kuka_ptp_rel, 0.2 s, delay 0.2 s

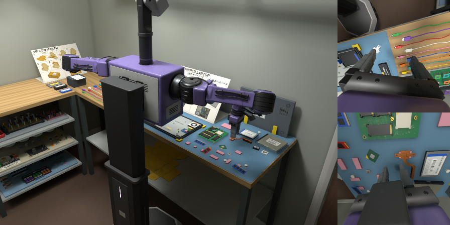R joints 98 78 58 121 -78 -81 -25, 397 -330 65, 0 0 -100, 100 5 0, 33. L joints 89 112 78 135 -70 -96 23, 300 419 132, 0 0 -100, 50 87 0, 94. Torso joints 840. Base. Camera -841 -836 840, 70 55 -45, 62 -78 1

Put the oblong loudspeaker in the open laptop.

R: PTP_REL {A1 0.66, A2 0.61, A3 -0.16, A4 -4.06, A5 1.60, A6 -0.18, A7 -5.50}
L: PTP_REL {A1 0.01, A2 0.01, A3 -0.03, A4 -0.08, A5 -0.01, A6 0.05, A7 -0.11}
